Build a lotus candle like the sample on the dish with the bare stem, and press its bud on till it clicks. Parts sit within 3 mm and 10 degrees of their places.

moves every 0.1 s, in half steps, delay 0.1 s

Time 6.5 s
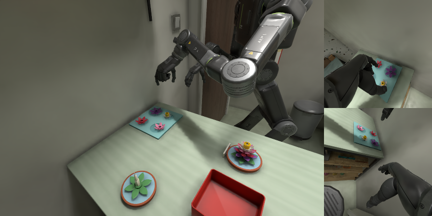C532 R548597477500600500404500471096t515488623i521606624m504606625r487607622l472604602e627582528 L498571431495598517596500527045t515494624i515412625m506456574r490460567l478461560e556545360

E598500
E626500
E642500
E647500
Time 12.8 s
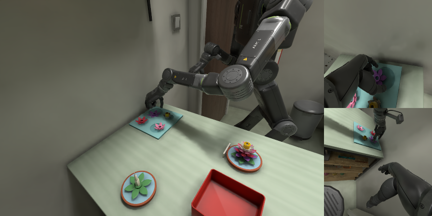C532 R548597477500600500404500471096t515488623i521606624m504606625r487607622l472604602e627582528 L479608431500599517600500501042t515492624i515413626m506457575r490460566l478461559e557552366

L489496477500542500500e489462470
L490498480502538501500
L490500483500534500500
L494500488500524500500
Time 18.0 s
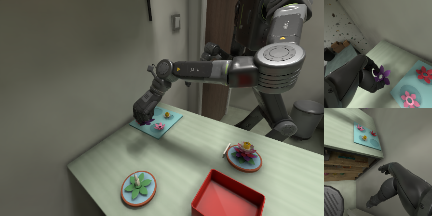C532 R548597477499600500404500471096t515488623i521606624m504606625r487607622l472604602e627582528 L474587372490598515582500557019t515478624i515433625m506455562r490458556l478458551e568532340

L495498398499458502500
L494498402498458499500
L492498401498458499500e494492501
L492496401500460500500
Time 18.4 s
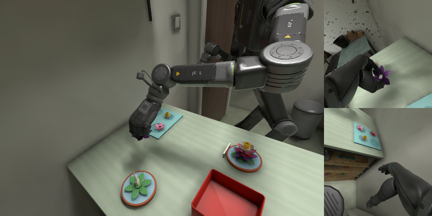C532 R548597477499600500404500471096t515488623i521606624m504606625r487607622l472604602e627582528 L473587352486598511563500577019t515478624i515433625m506455562r490458556l478458551e569531339

L492496401499460502500
L495498400498458499500
L494504409498462499500
L494512419498466499500
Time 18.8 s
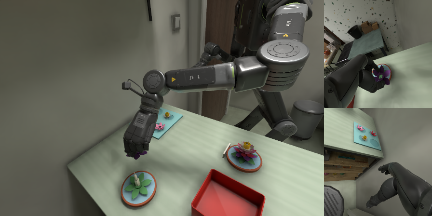C532 R548597477499600500404500471096t515488623i521606624m504606625r487607622l472604602e627582528 L471587332484598507540500592019t515478624i515433625m506455562r490458556l478458551e567530340

L495516445499476502500
L500510473
L500502493
L502498501
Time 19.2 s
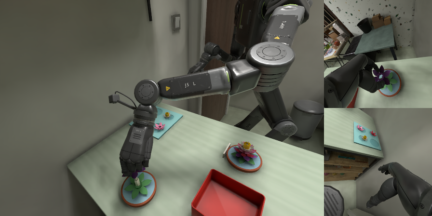C532 R548597477500600500404500471096t515488623i521606624m504606625r487607622l472604602e627582528 L470590320483598505524499597019t515478624i515433625m506455562r490458556l478458551e563531344

hold
hold
hold
L500514500
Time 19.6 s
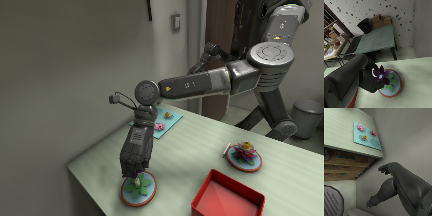C532 R548597477500600500404500471096t515488623i521606624m504606625r487607622l472604602e627582528 L470590319483598504524500597019t515478624i515433625m506455562r490458556l478458551e563531344

L500532500500502500500
L500542500
L500540503
L500536503
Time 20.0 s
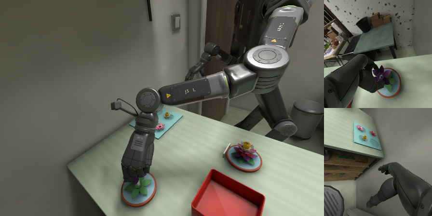C532 R548597477500600500404500471096t515488623i521606624m504606625r487607622l472604602e627582528 L470597319483598505525500597019t515478624i515433625m506455562r490458556l478458551e562533345

L502532501
L502528501
L502528501
L500528503
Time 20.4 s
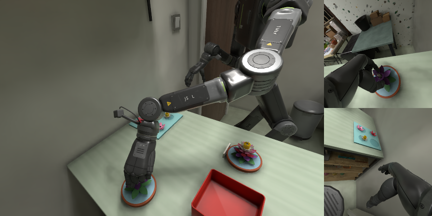C532 R548597477500600500404500471096t515488623i521606624m504606625r487607622l472604602e627582528 L470603319483598504524500597019t515478624i515433625m506455562r490458556l478458551e561536348

L500526503
L500516503
hold
hold
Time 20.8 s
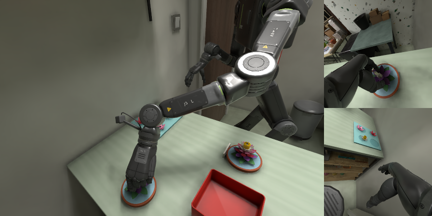C532 R548597477500600500404500471096t515488623i521606624m504606625r487607622l472604602e627582528 L470608319483598504524500597019t515478624i515433625m506455562r490458556l478458551e560538350

hold
Lt501489498i502511497m500500501r500499501l500500501
L502494501t500499500i500499500m500501505r500501504l501502502
L502490501t500510500i500486500m500503508r500502508l501501504
L502480501t500514500i500481500m500501508r500501506l501502504
L500456503t500514500i500482500m500500506r500501503l500501503e507478480
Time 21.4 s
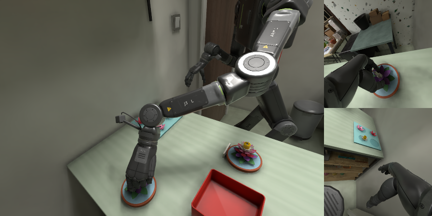C532 R548597477500600500404500471096t515488623i521606624m504606625r487607622l472604602e627582528 L470608319483598504524500597021t515479624i515430625m506456567r490459560l478459553e561538350

L501430506t500507500i500492500m500499505r500500502
L497414528500506500500r500500502l500500502
L494420560502514501500r500500502
L492450593502520501500r500500502
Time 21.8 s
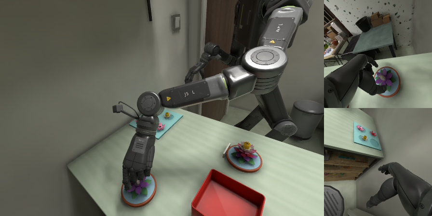C532 R548597477500600500404500471096t515488623i521606624m504606625r487607622l472604602e627582528 L470596321483598504525500597042t515492624i515414625m506456574r490459564l478460556e563533345

L491480612502524501500l500500502
L489504622500528500500
L487510624502528501500e488514516
L487514624502528501500l501500501e485514521
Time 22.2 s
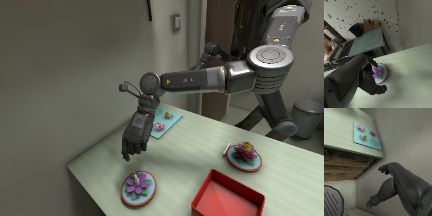C532 R548597477500600500404500471096t515488623i521606624m504606625r487607622l472604602e627582528 L468590341483598507540500592043t515492624i515414625m506456574r490459566l478460559e564534344

L487512624502528501500
L488512622502528501500
L490512623502528501500
L490512621502526501500
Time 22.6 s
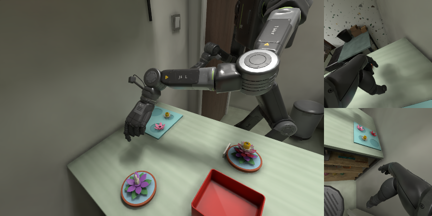C532 R548597477499600500404500471096t515488623i521606624m504606625r487607622l472604602e627581528 L465594365484598511557500582043t515492624i515414625m506456574r490459566l479460559e560537349

L488512622502526501500e474520540
L488512622502528501500e471518543
L489514618500528503500e475518546
L490522613500526503500e477520550
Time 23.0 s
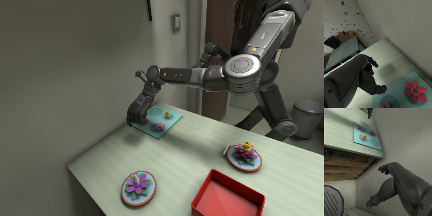C532 R548597477500600500404500471096t515488623i521606624m504606625r487607622l472604602e627582528 L463596388486598515570499571043t515492624i515414625m506456574r490459566l479460559e555541357

L491530602502522501500
L493544581502518501500
L496548556502512501500
L499538532
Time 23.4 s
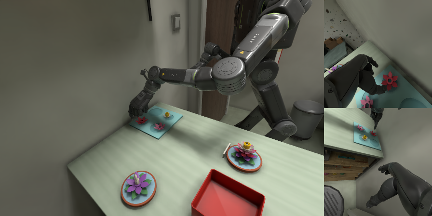C532 R548597477500600500404500471096t515488623i521606624m504606625r487607622l472604602e627582528 L461602408487598518581500559043t515492624i515414625m506456574r490459566l479460559e551546367

L501516513
hold
hold
L500498500
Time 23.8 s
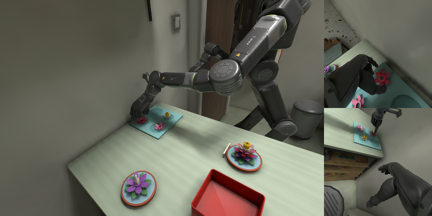C532 R548597477500600500404500471096t515488623i521606624m504606625r487607622l472604602e627582528 L461608412488598518582500557043t515492624i515414625m506456574r490459566l479460560e551548371

hold
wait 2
L502510501
L502522501
L502532501
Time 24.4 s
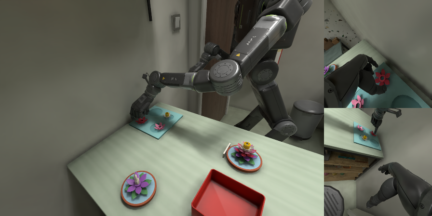C532 R548597477500600500404500471096t515488623i521606624m504606625r487607622l472604602e627582528 L461608412487597519582500557043t515492624i515414625m506456574r490459566l479460560e551548371

L502528501
L502518501
L502504501499500502500
hold
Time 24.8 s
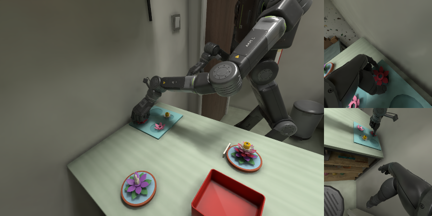C532 R548597477500600500404500471096t515488623i521606624m504606625r487607622l472604602e627582528 L461614412488597519582500557043t515492624i515414625m506456574r490459566l479460560e552550373

L502498501
hold
Lt500495500i500506500
Lt500489500i500511500
Lt500489500i500512500
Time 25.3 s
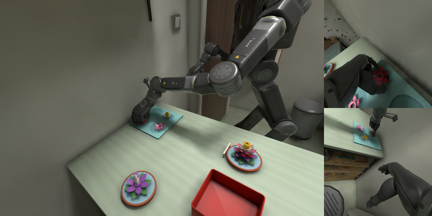C532 R548597477500600500404500471096t515488623i521606624m504606625r487607622l472604602e627582528 L461614412487597518582500557041t515492624i515415625m506456574r490459566l479460560e552550373

Lt500490500i500512500
Lt500491500i500512500
Lt500491500i500512500
Lt500490500i500506500
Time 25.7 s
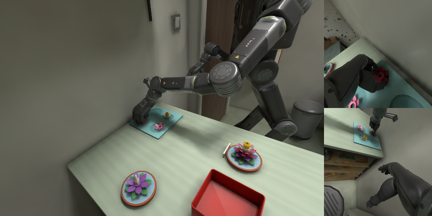C532 R548597477500600500404500471096t515488623i521606624m504606625r487607622l472604602e627582528 L461614412487597518582500557022t515480625i515430626m506456574r490459566l479460560e552550373

Lt500500499i500503499
Lt500496498i501507497m500500498r500500498l500500499
Lt501491497i502512496m500500497r500500497l500500497
Lt501488497i502513496
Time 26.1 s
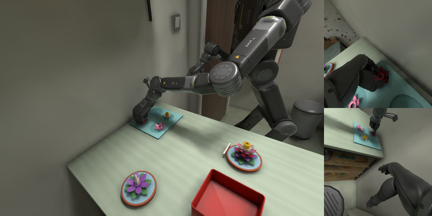C532 R548597477500600500404500471096t515488623i521606624m504606625r487607622l472604602e627582528 L461614412487597518582500557015t515476624i515435625m506456574r490459566l479460559e552550373

Lt501492498i501508498m500500497r500500497
Lt500495499i500504499m500500497r500500497l501499498
Lm500500497l501499498
Lm500500497r500500497l500499498
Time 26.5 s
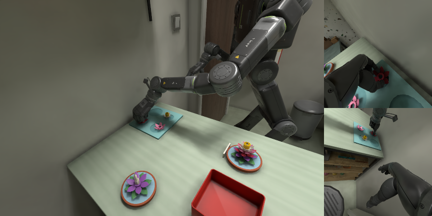C532 R548597477500600500404500471096t515488623i521606624m504606625r487607622l472604602e627582528 L461614412487597518582500557015t515476624i515436625m507456570r490460562l479460556e552550373

L502492501i501504499m500500497l500500498
L502470501
L501444498m500500498r500499499
L501412486500498500500e493466465
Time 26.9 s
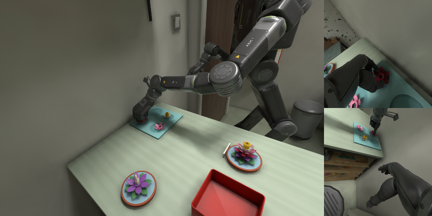C532 R548597477500600500404500471096t515488623i521606624m504606625r487607622l472604602e627582528 L461611412487597518582500557015t515476624i516436625m507456567r490460559l479460554e552550372

L502396470500496500500e497458453
L506400440500494500500i500505499r499499499l500499499e506456440
L512420415500494500500t501493499i501506499m500499499e519460432
L513446393501492498500t501492499i501508498m500499498r500499498l500499498
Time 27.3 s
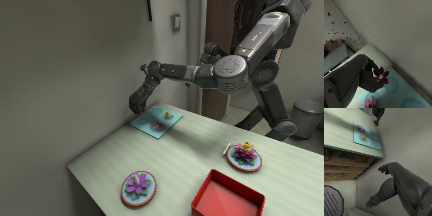C532 R548597477500600500404500471096t515488623i521606624m504606625r487607622l472604602e627582528 L462593404486597518580501559015t515476624i515436625m507456566r490458558l478459553e551543364

L512464383501492498500t501493499i501506498r500499498
L513484379500494500500t500496499i500504499r500499499
L512492378500494500500
L513498379500492500500m500501501r500500501l500501501
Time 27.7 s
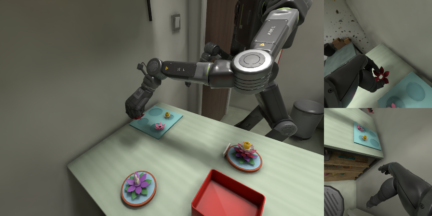C532 R548597477500600500404500471096t515488623i521606624m504606625r487607622l472604602e627582528 L464587381485597517578500563016t515476624i515436625m507455564r490457557l478458551e558537351

L513496379500492500500e538468454
L513498376500492500500e536466457
L513496376500494500500
L512498378500494500500
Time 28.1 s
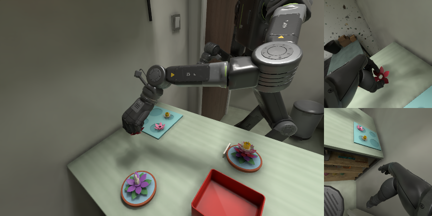C532 R548597477499600500404500471096t515488623i521606624m504606625r487607622l472604602e627582528 L466587357485597517574500567015t515476624i515436625m507456565r490458558l478459552e566531341

L513498376500492500500
L513498379500492500500t500495499i501505499
L511500385498492499500t500494499
L510506401r500500499l501499500
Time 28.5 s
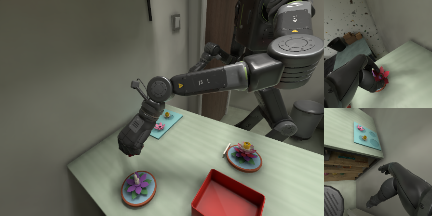C532 R548597477499600500404500471096t515488623i521606624m504606625r487607622l472604602e627582528 L468587332484597517571499570015t515476624i515436625m507456565r490458558l478459552e571527336

L508514424499496502500t501493499i501507498m500499499l501499499
L506514457t501491498i501509497
L502508484t501490498i502510497r500499499l500500499
Lt500491498i501508497m500500499
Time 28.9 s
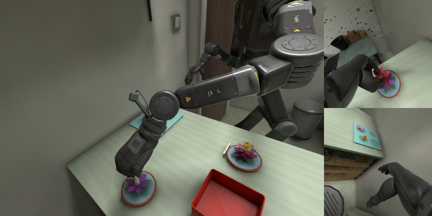C532 R548597477499600500404500471096t515488623i521606624m504606625r487607622l472604602e627582528 L470590319484597516569500572016t515476624i515436625m507455564r490458557l479458551e572527336

L500498503t500496499i500504499
Li500504499m499500500l500500501
Lm500500501r500501501
Lm500500502
hold
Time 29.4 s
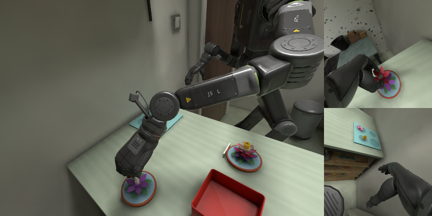C532 R548597477500600500404500471096t515488623i521606624m504606625r487607622l472604602e627582528 L470590319484597516569500572016t515476624i515436625m507455564r490458557l478458552e572527336

hold
L499514502501500498500
L499532502
L499544504
L500542503
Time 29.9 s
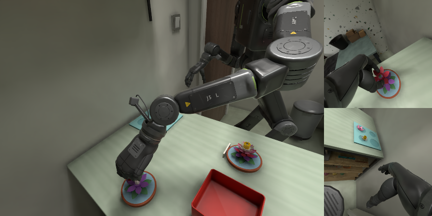C532 R548597477499600500404500471096t515488623i521606624m504606625r487607622l472604602e627582528 L469594319484597517569499572016t515476624i515436625m507455565r490458557l478459552e571528337

L500538503
L500534503
L500532503
L500530503
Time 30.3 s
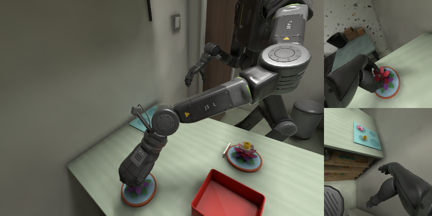C532 R548597477499600500404500471096t515488623i521606624m504606625r487607622l472604602e627582528 L469602319484597517569499572016t515476624i515436625m507455565r490458557l478459552e569532340

L502520501e493504507
hold
hold
hold
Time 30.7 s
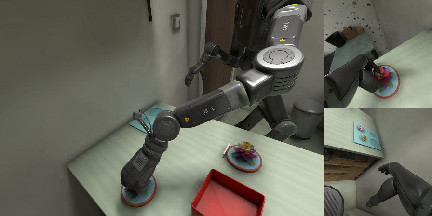C532 R548597477499600500404500471096t515488623i521606624m504606625r487607622l472604602e627582528 L469606319484597516569499572016t515476624i515436625m507455565r490458557l478459552e568533341

L500496503r500500501l501501501
L500494503t500499500i500499500m500500502r500501502l501501502
L500488503t500507501i500489501m500501505r500500504
L500480503t500512501i500482501m500501507r500503505l500501506
L500458503t500513500i500483500m499500505r500503504l500501505
L503436507500502500500t500508500m499500505r500502504
